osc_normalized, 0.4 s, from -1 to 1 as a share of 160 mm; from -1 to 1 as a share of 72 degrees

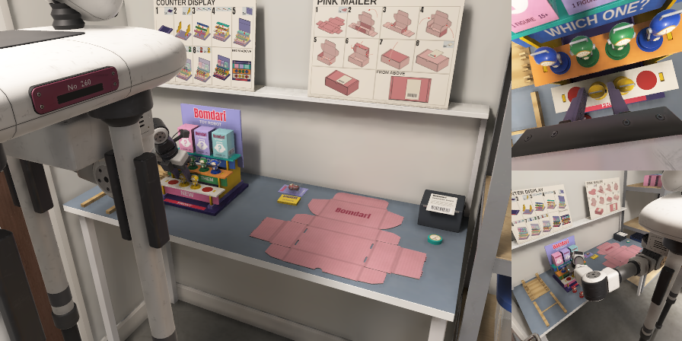R 704 219 99, 46 -1 -89, -1 -100 0, 38. Base. Camera -387 -659 737, 80 43 -41, 46 -89 -4

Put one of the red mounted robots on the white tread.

[-0.128, 0.024, 0.148, 0.000, 0.000, 0.000, 0.18, 0.000, 0.000, 0.000]
